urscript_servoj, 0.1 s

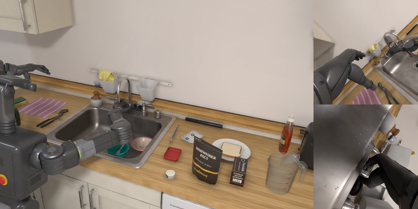R joints 101 31 -106 73 -13 -28 26, 802 -177 45, 92 -38 -8, 38 92 0, 24, tips 14 26 124, 22 66 125, 7 63 126, -10 42 56, -22 42 51. L joints 112 59 -45 123 80 -80 43, 441 175 290, 50 -23 -84, -76 35 -55, 96, tips 15 12 123, 21 -106 124, 4 -106 125, -13 -107 122, -28 -104 102. Torso joints 182. Base. Camera -639 -949 865, 83 33 -45, 38 -92 2
servoj([1.7679, 0.5492, -1.8485, 1.2781, -0.2246, -0.4836, 0.4528]) # right
rq_move(192) # right
set_thumb([0.014, 0.026, 0.124]) # right
set_index([0.022, 0.066, 0.125]) # right
set_middle([0.007, 0.063, 0.126]) # right
set_ring([-0.010, 0.042, 0.056]) # right
set_little([-0.022, 0.042, 0.051]) # right
servoj([1.9575, 1.0213, -0.7835, 2.1544, 1.3915, -1.4032, 0.7498]) # left
rq_move(0) # left
set_thumb([0.015, 0.012, 0.123]) # left
set_index([0.021, -0.106, 0.124]) # left
set_middle([0.004, -0.106, 0.125]) # left
set_ring([-0.013, -0.107, 0.122]) # left
set_little([-0.028, -0.104, 0.102]) # left
set_torso([0.182])
set_base([0.000, 0.000, 0.0000])

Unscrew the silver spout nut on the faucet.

servoj([1.7688, 0.5431, -1.8514, 1.2700, -0.2160, -0.4891, 0.4491]) # right
rq_move(186) # right
set_thumb([0.014, 0.025, 0.124]) # right
set_index([0.022, 0.068, 0.125]) # right
set_middle([0.007, 0.065, 0.126]) # right
set_ring([-0.010, 0.041, 0.056]) # right
set_base([0.000, 0.000, -0.0002])
